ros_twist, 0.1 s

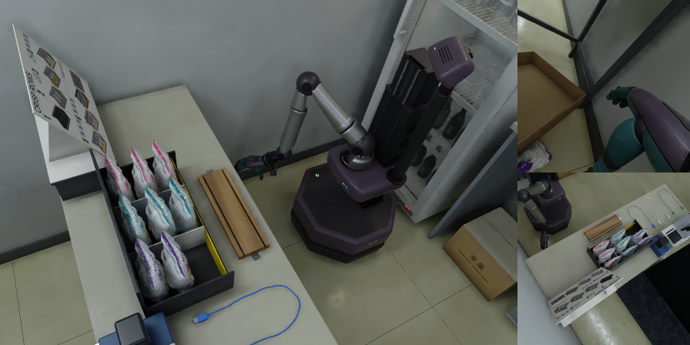R 471 -240 369, 18 -10 -98, 83 -51 20, 96, tips 15 -20 118, 21 114 119, 4 114 121, -12 115 117, -28 112 97. Base. Camera 1046 840 1896, -32 -55 -77, -91 42 8

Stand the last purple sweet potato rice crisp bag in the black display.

twist: {linear: {x: 0.006, y: -0.003, z: -0.094}, angular: {x: 0.00, y: 0.00, z: 0.00}}
gripper: {position: 0.096}
thumb: {thumb_x: 0.000, thumb_y: 0.000, thumb_z: 0.000}
index: {index_x: 0.000, index_y: 0.000, index_z: 0.000}
middle: {middle_x: 0.000, middle_y: 0.000, middle_z: 0.000}
ring: {ring_x: 0.000, ring_y: 0.000, ring_z: 0.000}
little: {little_x: 0.000, little_y: 0.000, little_z: 0.000}
cmd_vel: {linear: {x: 0.000, y: 0.000}, angular: {z: 0.00}}
